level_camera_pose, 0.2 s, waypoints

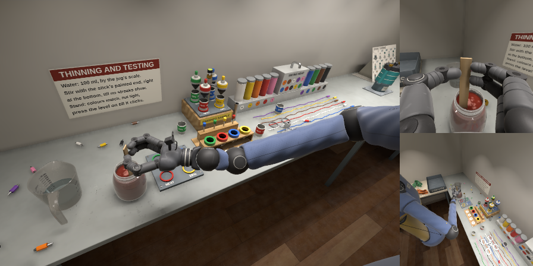R -205 475 457, -100 0 4, 4 0 100, 16, tips 0 -22 159, 15 17 160, -15 17 160. Base. Camera 695, 4 63 77, 100 -7 0
R449619364400500504504500600016t500500500i500500500m500500500 B500500500

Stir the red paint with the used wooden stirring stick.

R444619373400500503503500600002t500507496i500493497m500494498
